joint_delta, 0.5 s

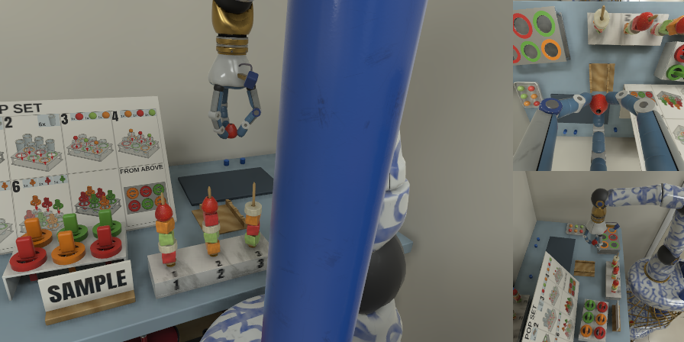R joints -28 6 -31 98 3 76 -64, 456 -5 235, 1 -1 -100, 49 87 0, 24, tips 0 -20 146, 18 10 146, -17 10 147. Torso joints 474. Base. Camera -178 248 438, 82 -41 -40, -43 -90 5

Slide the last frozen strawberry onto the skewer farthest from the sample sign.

R470294560703406491618485t500503499i496498499m503497499
